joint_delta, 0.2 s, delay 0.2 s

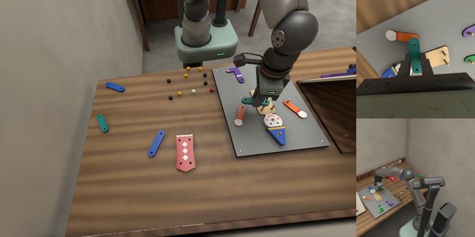R joints -8 27 6 94 -4 59 -58, 560 114 77, 0 0 -100, -96 29 0, 21. Torso joints 382. Camera 853 -127 517, -51 -3 -86, 10 99 -9

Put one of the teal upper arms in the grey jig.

R502501501505504489500479
